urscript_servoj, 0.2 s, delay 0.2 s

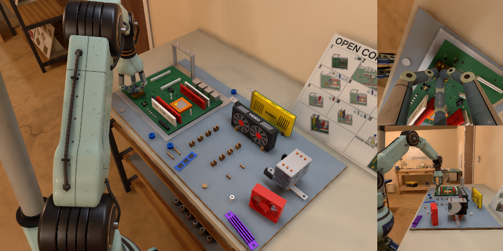R joints -53 36 80 -9 58 55, 335 462 48, 0 1 -100, 100 3 0, 2, tips 0 -12 143, 7 4 143, -7 4 142. Torso joints 209. Base. Camera -29 -344 726, 42 56 -71, 78 -63 -4
servoj([-0.9187, 0.6368, 1.3876, -0.1574, 1.0104, 0.9651])
rq_move(251)
set_thumb([0.000, -0.012, 0.143])
set_index([0.007, 0.004, 0.143])
set_middle([-0.007, 0.004, 0.142])
set_torso([0.209])
set_base([0.000, 0.000, 0.0000])

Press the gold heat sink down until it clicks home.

servoj([-0.9191, 0.6355, 1.3827, -0.1667, 1.0143, 0.9695])
rq_move(255)
set_thumb([0.000, -0.005, 0.141])
set_index([0.000, -0.001, 0.139])
set_middle([0.000, 0.000, 0.139])
set_base([0.000, 0.000, -0.0007])
